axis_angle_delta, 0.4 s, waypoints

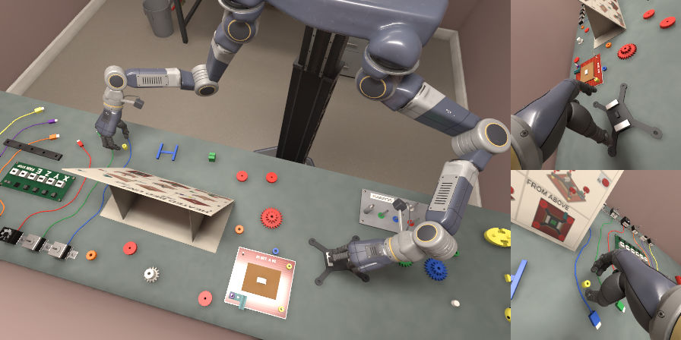R 468 -503 50, 0 0 -100, 100 4 0, 36, tips 15 21 124, 24 72 125, 7 72 125, -10 40 66, -22 39 59. L 439 378 113, 0 0 -100, -57 82 0, 96, tips 15 11 124, 24 -103 125, 6 -105 125, -10 -40 66, -22 -39 59. Base. Camera 726 193 921, -42 -21 -88, -50 86 3

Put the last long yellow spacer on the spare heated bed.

right position: 0.0 0.0 -0.6; gripper: 3.0; thumb: 0.0 0.5 0.0; index: 0.0 -0.4 0.0; middle: 0.0 -0.5 0.0; ring: 0.0 -0.1 0.0; little: 0.1 0.0 0.0
left position: 0.1 0.1 0.0; thumb: 0.0 0.0 0.0; index: 0.0 -0.1 0.0; middle: 0.0 0.0 0.0; ring: 0.0 0.0 0.0; little: 0.1 -0.1 -0.1
base: 0.0 0.0 0.0
